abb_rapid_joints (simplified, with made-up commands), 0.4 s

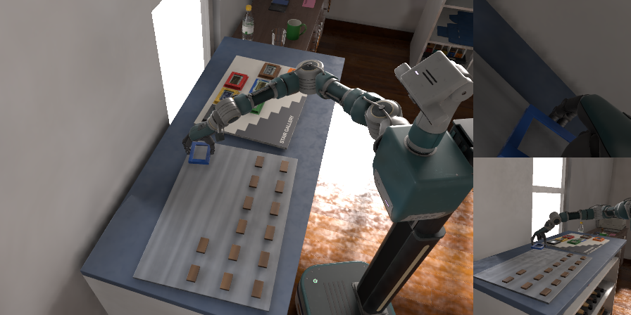R joints 65 67 -74 89 56 -53 42, 609 -381 54, -1 0 -100, 98 -19 -1, 71, tips 15 5 124, 23 91 125, 6 91 125, -10 41 57, -21 40 52. Torso joints 714. Base. Camera 602 616 1144, -8 -65 -75, -99 12 1
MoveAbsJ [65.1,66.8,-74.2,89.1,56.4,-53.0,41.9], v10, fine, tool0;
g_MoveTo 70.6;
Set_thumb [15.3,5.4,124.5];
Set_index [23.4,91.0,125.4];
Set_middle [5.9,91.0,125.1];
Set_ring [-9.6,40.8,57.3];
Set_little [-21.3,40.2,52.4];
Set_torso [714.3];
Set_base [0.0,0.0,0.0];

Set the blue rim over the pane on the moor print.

MoveAbsJ [63.4,78.3,-72.3,92.4,63.6,-51.2,35.7], v300, fine, tool0;
g_MoveTo 55.6;
Set_thumb [16.2,28.2,123.2];
Set_index [22.7,79.4,125.5];
Set_middle [5.9,79.5,124.1];
Set_ring [-10.6,41.7,56.5];
Set_little [-21.6,41.9,50.8];
Set_base [0.0,-0.2,0.0];
